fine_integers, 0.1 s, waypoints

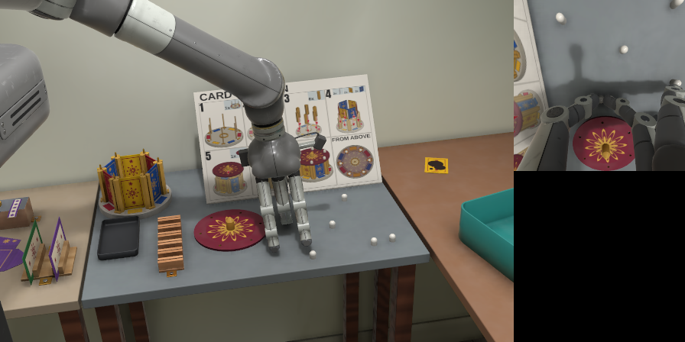R 584 -328 24, 5 -12 -99, -99 -13 -3, 6, tips 0 -12 176, 30 114 166, 0 17 177, -30 111 167. Camera -506 -407 688, 88 11 -46, 9 -99 -6
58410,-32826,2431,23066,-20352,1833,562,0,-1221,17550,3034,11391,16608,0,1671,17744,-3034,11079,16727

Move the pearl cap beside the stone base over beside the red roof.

58398,-32785,2271,23066,-20351,1849,0,0,-1012,17446,3034,11492,16508,0,1275,17643,-3034,11043,16750
